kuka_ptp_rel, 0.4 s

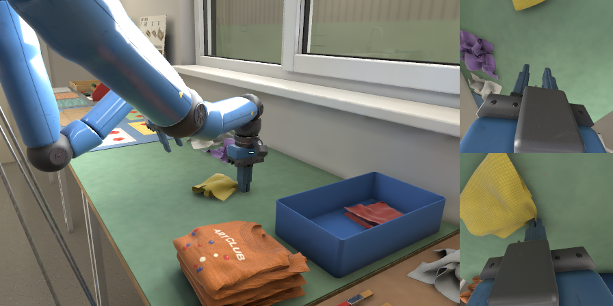R joints -31 44 44 1 -90 -62, 580 88 794, -5 0 -100, 100 4 -5, 2. L joints 14 1 125 5 -108 -102, 462 296 882, 31 0 -95, -95 0 -31, 30. Torso joints 638. Base. Camera 41 -688 1209, 51 80 -32, 84 -54 0

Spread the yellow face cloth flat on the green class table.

R: PTP_REL {A1 -0.19, A2 -1.54, A3 3.93, A4 -0.50, A5 -1.43, A6 0.44}
R: GRIP(0.8)
L: PTP_REL {A1 0.00, A2 -0.07, A3 0.15, A4 0.00, A5 -0.04, A6 0.01}
